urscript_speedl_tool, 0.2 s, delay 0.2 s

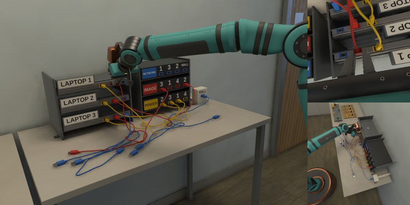R -172 244 1115, -42 64 64, -84 1 -55, 16. Camera 471, -1 30 96, 100 5 0

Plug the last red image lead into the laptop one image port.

speedl(in_tool([-0.021, -0.001, 0.025, -0.03, -0.04, 0.03]), a=5)
rq_move(255)
